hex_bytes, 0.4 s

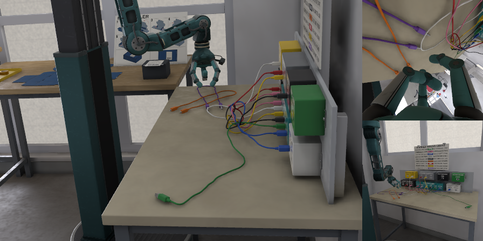R 62 467 1731, 2 76 -65, 3 -65 -76, 37, tips 0 29 106, 22 13 152, -22 13 152. Base. Camera 554, -2 33 94, 100 7 0

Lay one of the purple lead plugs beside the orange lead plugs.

7EF688A06800800800C04800800800800800800800800800800800800
